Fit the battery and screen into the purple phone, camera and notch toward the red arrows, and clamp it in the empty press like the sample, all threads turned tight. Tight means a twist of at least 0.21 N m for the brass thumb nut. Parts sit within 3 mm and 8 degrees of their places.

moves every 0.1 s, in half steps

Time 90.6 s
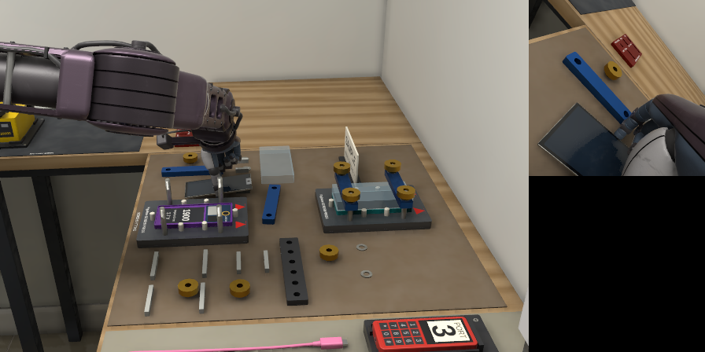C529 R476632484510600500492501600036t513505605i513570605m505537562r492533555l482533550e463559403

Rt500506500i500494500m500500498r500501499l500500499
R497496501t500509500i500492500m500500497r500500497l501500498
R497484501
R496468498499500502500t501509500i501491499m500500497r500500498l501500498
R495448487m500500497r500500498l500500498
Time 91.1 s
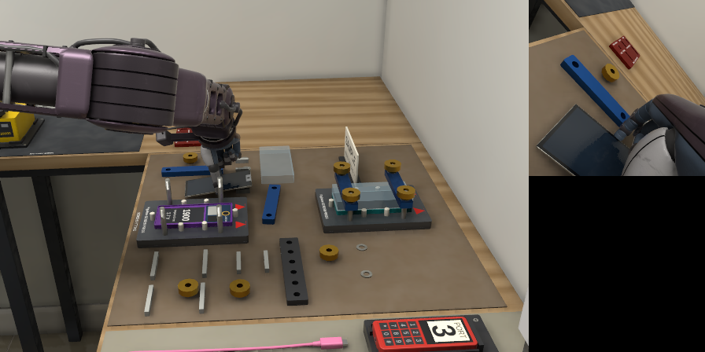C529 R476630483509600499492501600029t513509605i513565605m505537559r492534553l483533548e463558402

R491434472501500503500t500509499i501490499r500500498
R486426449500502504500t500508499i500492499m500500497r500500498l500500498
R482428434499502506500t499503500i499498501m500500505r500500504l500500504
R486452449t499503500i499499501
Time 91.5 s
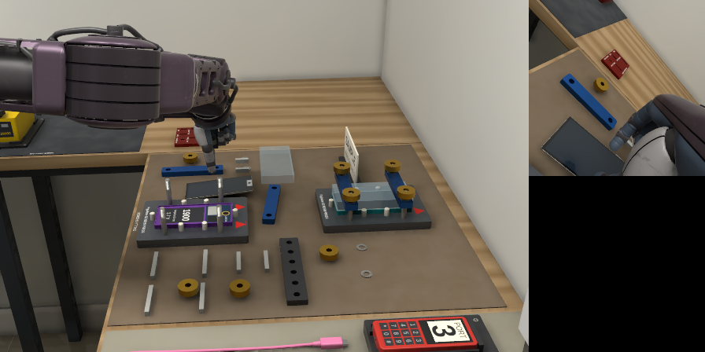C529 R474617475507600500493501600015t513519604i513555604m505536557r492533551l482533546e460552391

R491480476t500503500i500498501
Rt500504500i500495500l500500501
Rt500504500i500495500
Rt500504500i500494500
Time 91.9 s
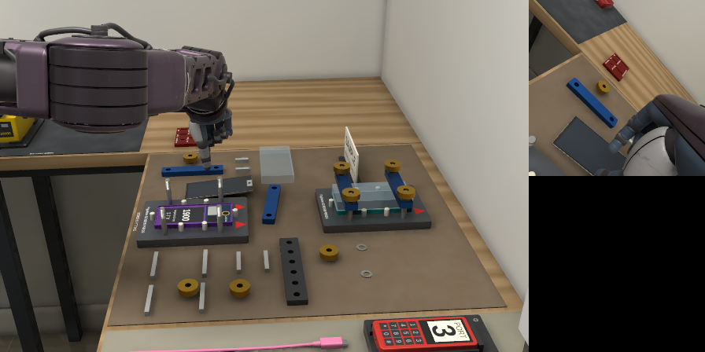C529 R473614472506600499493501600010t513522604i513552605m505537562r492534555l482533550e458551388

Rt500504500i501495500
Rt500504500i501494500
Rt500504500i501494500
Rt500504500i501494499
